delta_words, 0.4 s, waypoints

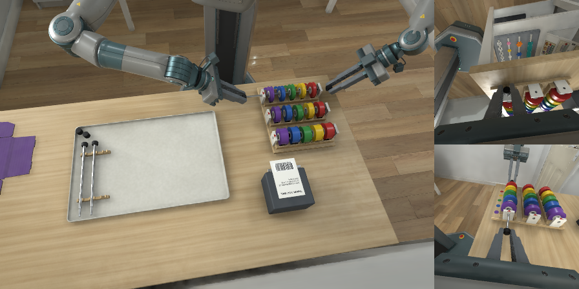R 98 740 538, 77 63 11, 14 0 -99, 18. L 426 743 586, -66 74 -10, 14 0 -99, 19. Base. Camera 786, 2 90 43, 100 -2 0

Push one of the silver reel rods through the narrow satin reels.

R right 10 down 1 away 2 tipaway 0 close 18 L right 0 tipaway 0 close 19
